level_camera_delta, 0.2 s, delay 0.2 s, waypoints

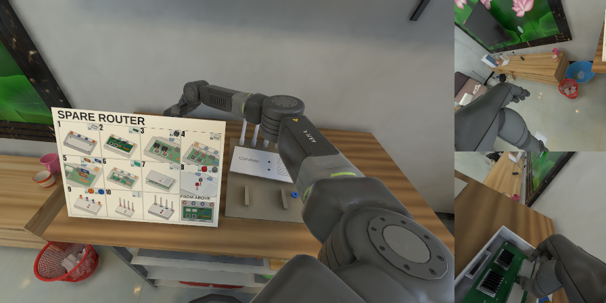R -180 493 602, 0 100 -1, -91 0 42, 17, tips 14 25 124, 15 68 125, 7 45 63, -10 43 56, -22 42 51. L -483 206 -154, 0 100 0, 76 0 -65, 96, tips 15 12 123, 21 -106 124, 4 -106 125, -13 -107 122, -28 -104 102. Base. Head -39 40. Camera 532, 5 71 71, 100 -7 0

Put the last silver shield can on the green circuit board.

R500503500500500500484t501515497i502485496m500500500r500500500l500500500 L499500500500500500500 B500500500
